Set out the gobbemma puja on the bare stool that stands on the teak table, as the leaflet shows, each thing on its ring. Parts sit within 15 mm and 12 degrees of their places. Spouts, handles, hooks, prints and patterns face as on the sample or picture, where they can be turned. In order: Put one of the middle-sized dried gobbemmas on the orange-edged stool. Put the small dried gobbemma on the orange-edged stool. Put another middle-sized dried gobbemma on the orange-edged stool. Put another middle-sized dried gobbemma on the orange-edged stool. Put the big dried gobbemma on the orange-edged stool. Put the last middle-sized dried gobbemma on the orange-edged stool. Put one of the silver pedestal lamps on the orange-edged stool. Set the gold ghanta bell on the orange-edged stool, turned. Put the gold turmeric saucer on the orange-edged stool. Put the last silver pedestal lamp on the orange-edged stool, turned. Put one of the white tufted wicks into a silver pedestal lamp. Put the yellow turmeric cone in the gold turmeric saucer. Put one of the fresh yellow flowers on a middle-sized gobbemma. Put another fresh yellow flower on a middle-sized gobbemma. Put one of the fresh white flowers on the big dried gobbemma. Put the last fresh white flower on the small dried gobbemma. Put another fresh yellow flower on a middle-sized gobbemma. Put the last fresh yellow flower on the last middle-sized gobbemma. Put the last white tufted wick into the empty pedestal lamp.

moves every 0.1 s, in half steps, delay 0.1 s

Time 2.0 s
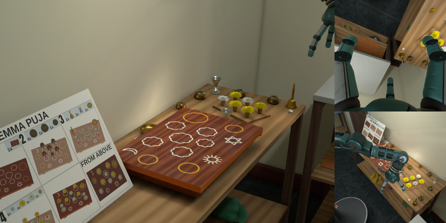C523 R644618664500600500423500563148t500416653i573542653m427542653e641540614

hold
B502500503
B506500512
B512500524
R493502501 B518501536
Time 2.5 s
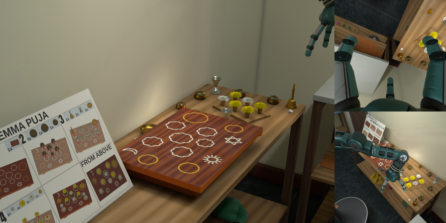C523 R640617665500600500421500561148t500416653i573542653m427542653e639540614

B524501546
B529501554
B533502562
B536502570
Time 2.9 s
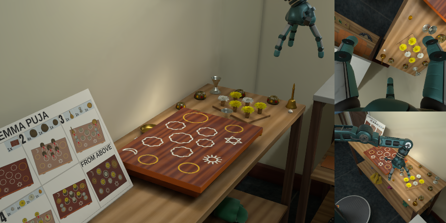C523 R608618665500600500413500549148t500416653i573542653m427542653e619540615

R498498497 B538503573
B540503575
B540503576
R497500499 B540503574
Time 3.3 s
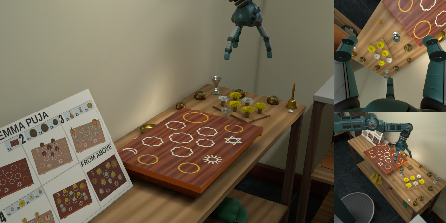C523 R562618655500600500404500528148t500416653i573542653m427542653e584539609

B538503572
B536502567
B532502560
B528502554
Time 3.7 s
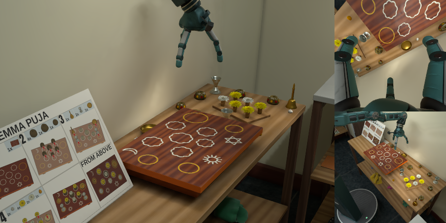C523 R520618637500600500400500507148t500416653i573542653m427542653e552540596

B524501545
R504498502 B518501533
B512501523
B506501513
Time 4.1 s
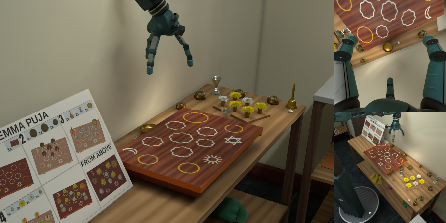C523 R498618622500600500400500494148t500416653i573542653m427542653e533540585

R508498504
hold
hold
hold
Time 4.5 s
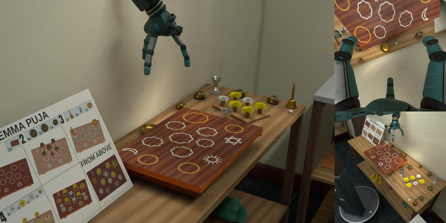C523 R498618621500600500400500493148t500416653i573542653m427542653e531540583

hold
R496510494498496500500t500503500i497498500m503498500 B500500500
R496520490496490500500t500509500i493496500m507496500
R494536482494482502500t500512500i490494500m510494500
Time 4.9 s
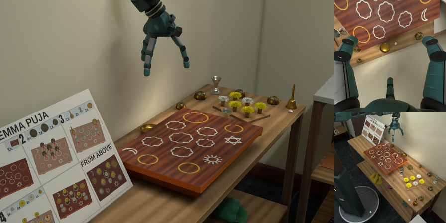C523 R497620620500600498401500489143t500420653i569540653m431540653e531542582

R490548476492476504500t500510500i491495500m509495500
R486556470490470504500t500507500i491495500m509495500
R484556468490466504500t500505500i491495500m509495500
R484552468490466504500t500505500i491495500m509495500e504558478
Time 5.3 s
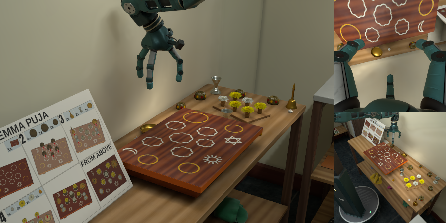C523 R495630615499600492404496471120t500431653i559534653m441534653e530548580

R484544470490466506500t500506500i491495500m509495500e510570476
R484538474492466506500t500507500i490495500m510495500e510552478
R482534476494464506500t500508500i490494500m510494500
R478528476494464506500t500508500i490494500m510494500
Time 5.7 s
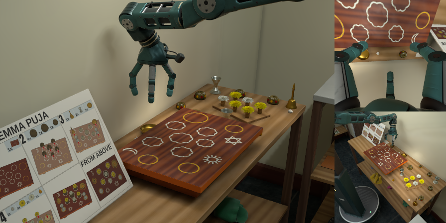C523 R491639608498599485416490447098t500439653i548527653m452527653e531560575

R478522478496466508500t500508500i490494500m510494500e500530482
R476516480498466508500t500508500i490494500m510494500e504538480
R474510482498464508500t500508500i490494500m510494500e504528480
R472502486500464508500t500511500i495497500m505497500
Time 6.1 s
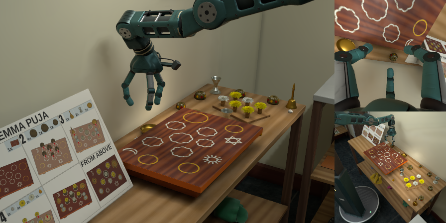C523 R486644603497598481434484427073t500449653i536521653m464521653e531565571

R472498488502464508500t500512500i496498500m504498500
R468492491502464508500t500512500
R466486493504466508500t500505498i490494497m510494497
R462480495506466508500t500502500i499500500m501500500
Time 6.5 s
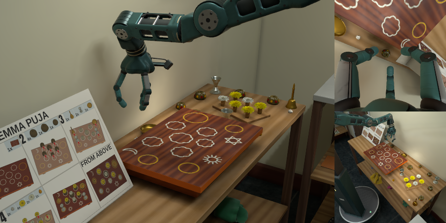C523 R479643601497598481457482411055t500463653i531518653m469518653e532569567

R462476495506466508500t500502500
R460468499508466510500i504502501m496502501
R458462499510466510500
R456456499512466510500
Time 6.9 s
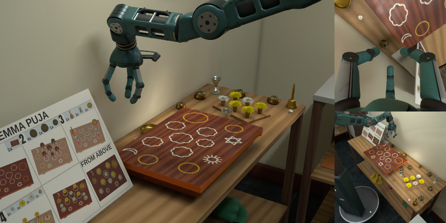C523 R471637600495599486483485403052t500465652i530517653m470517653e531570565

R454452501512468510500
R456452501512472510500
R460452503512476508500
R472464502510482506500
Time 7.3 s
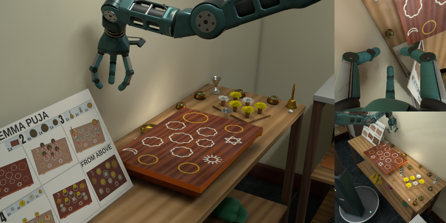C523 R461626601491599494507494400053t500465652i530517653m470517653e529569562

R484476502506488504500
R494488500
R498496500502500502500
hold
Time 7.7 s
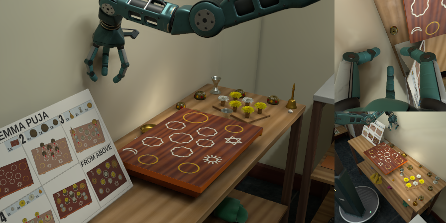C523 R458621601489599497515499401053t500466652i530517653m470517653e528568561

R500502500500500500500
hold
R500500500
hold
R500504500
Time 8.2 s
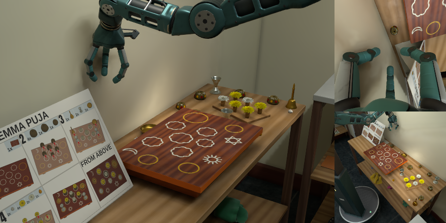C523 R458622601488599497514499401053t500466652i530517653m470517653e528568561

R500514500t500499500e500514500
R500524500e500528500
R500534500e500536500
R498540500e500538500
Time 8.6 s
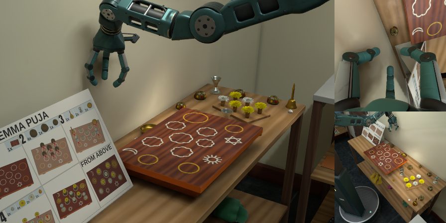C523 R458626601488599497514499401053t500465652i530517653m470517653e528571561

R500548500e500542500
R500552500e500542500
R500548500t500501500e500540500
R500542500e500538500
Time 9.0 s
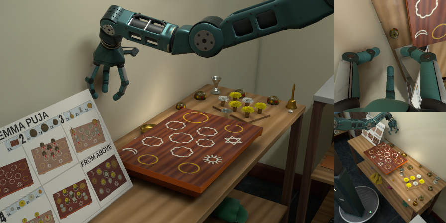C523 R458636601488599497514499401053t500465652i530517653m470517653e528580561

R500538500e500538500
R500538500e500538500
R500538500e500538500
R500536500e500538500
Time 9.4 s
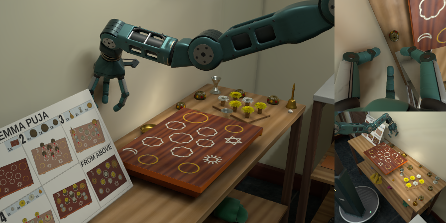C523 R458646601488599497514499401053t500466652i530517653m470517653e528591561

R500536500t500499500e500538500
R500538500e500538500
R500538500e500538500
R500538500e500538500
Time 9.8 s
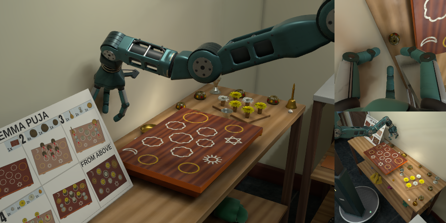C523 R458654601488599497514499401053t500465652i530517653m470517653e528600561

R500540500e500538500
R500538500e500538500
R500538500e500538500
R500538500e500538500
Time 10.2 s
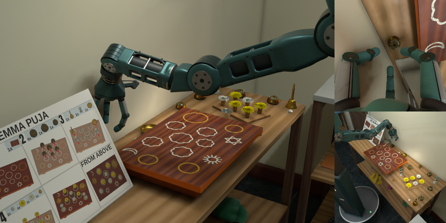C523 R458662601488599497514499401053t500465652i530517653m470517653e528606561

R500538500e500538500
R500538500e500538500
R500538500e500538500
R500538500e500538500
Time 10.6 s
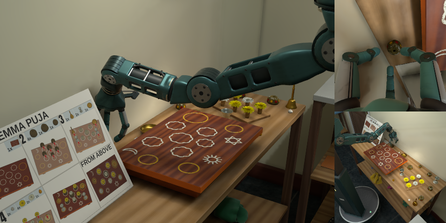C523 R458671601488599497514499401053t500465652i530517653m470517653e528615561

R500538500e500538500
R500534500e498538500
R500528500e498538500
R498518500e498528500
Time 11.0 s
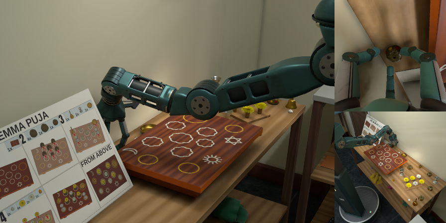C523 R458678601489599497514499401053t500465652i530517653m470517653e528623561

Re500510500
R500500500
hold
hold
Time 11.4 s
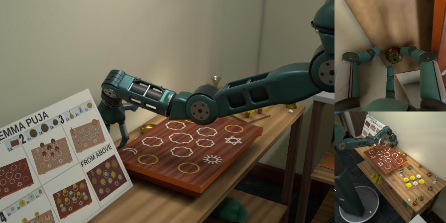C523 R458680601488599497514499401053t500465652i530517653m470517653e528627561

R500500492500498498500
R500500486500498494500
R500506484498500492500
R500510486498500490500t500503500i497498500m503498500
R500514492t500505500i495497500m505497500
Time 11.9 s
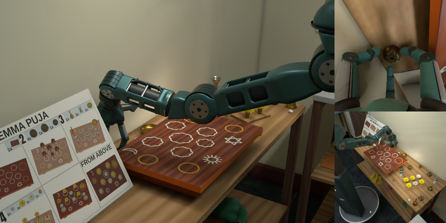C523 R458681598493600497515498401053t500465652i530517653m470517653e526623560

R500516496t500505500
R500512498500500498500t500505500i495497500m505497500
Rt500505500i495497500m505497500
Rt500499500i495497500m501500500
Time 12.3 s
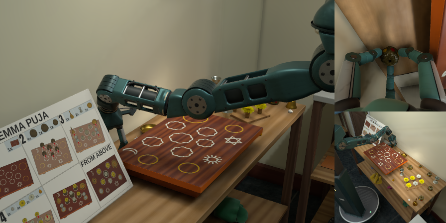C523 R458683598496600496515497401042t500470653i525514653m475515653e525621560

Rt500502499i497498499m503498499
R500500500t500506498i493496497m508495497
R500492500t500510497i491495495m511493495
R500478500t500507498i493496497m509495497
